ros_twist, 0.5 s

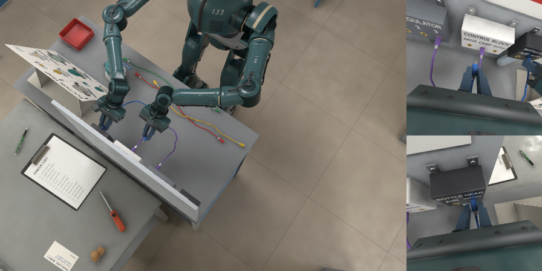R 705 -80 1019, 61 -7 -79, 2 -99 10, 18. L 639 98 1054, 62 -4 -79, -2 -100 3, 13. Base. Camera 865 513 2431, -25 -16 -95, -59 81 2

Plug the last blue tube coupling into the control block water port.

right_twist: {linear: {x: -0.019, y: 0.001, z: 0.032}, angular: {x: 0.00, y: 0.00, z: 0.00}}
right_gripper: {position: 0.028}
left_twist: {linear: {x: 0.000, y: 0.000, z: 0.000}, angular: {x: 0.00, y: 0.00, z: 0.00}}
left_gripper: {position: 0.000}
cmd_vel: {linear: {x: 0.000, y: 0.000}, angular: {z: 0.000}}
